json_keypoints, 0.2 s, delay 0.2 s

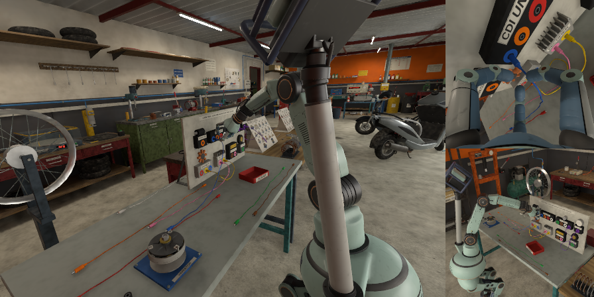R 605 -169 1063, 72 12 -69, -67 -13 -73, 23, tips 0 -20 132, 17 10 132, -17 10 132. Base. Camera -164 689 1333, 63 -72 -28, -76 -65 -5
{"arm": {"points": [518.4, -183.8, 1145.3, 618.9, -166.7, 1078.5, 590.1, -172.0, 1047.4], "thumb": [0.0, -19.7, 132.4], "index": [16.5, 9.9, 132.5], "middle": [-16.5, 9.9, 132.4]}, "base": [0.0, 0.0, 0.000]}

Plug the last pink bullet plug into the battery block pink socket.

{"arm": {"points": [472.8, -134.2, 1160.1, 566.7, -102.7, 1089.0, 538.2, -113.8, 1059.3], "thumb": [0.0, -18.7, 132.4], "index": [17.3, 10.8, 132.2], "middle": [-16.6, 9.1, 132.5]}, "base": [0.1, 0.0, 0.000]}
